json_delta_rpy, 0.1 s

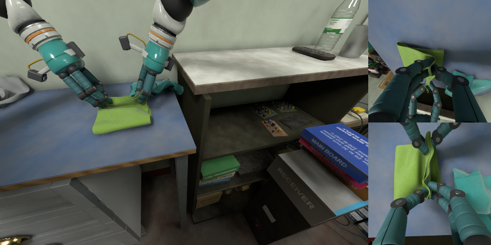R 529 122 866, -11 45 -89, 97 24 1, 0, tips 0 -8 145, 12 4 147, -12 3 147. L 503 217 870, -6 -46 -89, 96 23 -18, 0, tips 0 9 146, 12 -3 147, -12 -3 147. Base. Head 0 40. Camera 193 0 1053, 77 0 -64, 0 -100 0

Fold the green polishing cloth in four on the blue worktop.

{"right": {"position": {"x": 1.6, "y": 0.4, "z": -2.2}, "rotation": {"roll": 0.1, "pitch": 0.3, "yaw": 0.0}}, "left": {"position": {"x": 0.9, "y": 0.8, "z": -2.3}, "rotation": {"roll": -0.2, "pitch": 0.4, "yaw": 0.1}}}
